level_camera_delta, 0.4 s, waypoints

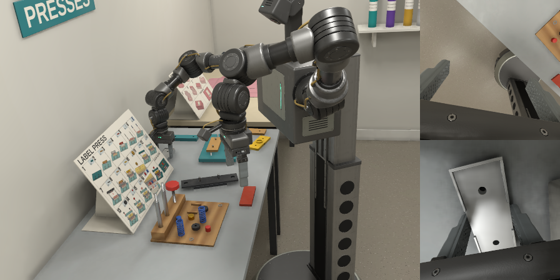R -310 964 1921, 0 100 0, -96 0 27, 55. L 15 591 1046, 0 100 0, -25 0 97, 110. Base. Camera 1759, -4 43 90, 100 9 0

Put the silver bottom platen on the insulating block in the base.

R520464503500500500490 L500500500 B500500500
